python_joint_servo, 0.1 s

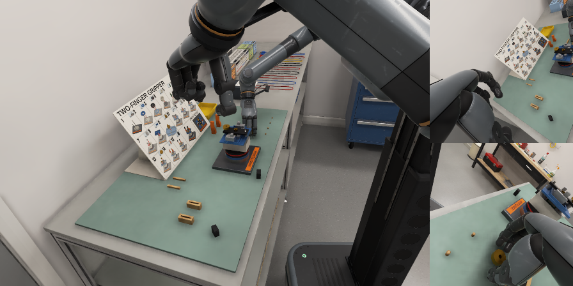R joints 3 68 -34 99 105 -56 -87, 386 -324 27, 0 4 -100, 3 100 4, 37, tips 17 20 124, 26 73 125, 6 73 125, -13 40 67. L joints 13 75 17 122 99 -87 -7, 482 317 463, 0 -1 -100, -70 71 0, 32, tips 17 -13 109, 27 -79 110, 6 -44 75, -13 -40 67. Torso joints 837. Base. Camera 425 713 660, 11 -83 -55, -99 -7 -9
right.servo_j([0.061, 1.190, -0.596, 1.721, 1.834, -0.974, -1.527])
right.gripper.move(0.037)
right.move_thumb(0.017, 0.020, 0.124)
right.move_index(0.026, 0.073, 0.125)
right.move_middle(0.006, 0.073, 0.125)
right.move_ring(-0.013, 0.040, 0.067)
left.servo_j([0.235, 1.302, 0.304, 2.130, 1.729, -1.514, -0.131])
left.gripper.move(0.032)
left.move_thumb(0.017, -0.013, 0.109)
left.move_index(0.027, -0.079, 0.110)
left.move_middle(0.006, -0.044, 0.075)
left.move_ring(-0.013, -0.040, 0.067)
torso.move(0.837)
base.move(0.000, 0.000, 0.000)

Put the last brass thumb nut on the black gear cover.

right.servo_j([0.060, 1.188, -0.596, 1.718, 1.836, -0.974, -1.530])
right.gripper.move(0.029)
right.move_thumb(0.017, 0.026, 0.124)
right.move_index(0.026, 0.068, 0.125)
right.move_middle(0.006, 0.068, 0.125)
right.move_ring(-0.013, 0.041, 0.067)
left.servo_j([0.237, 1.302, 0.302, 2.129, 1.729, -1.514, -0.130])
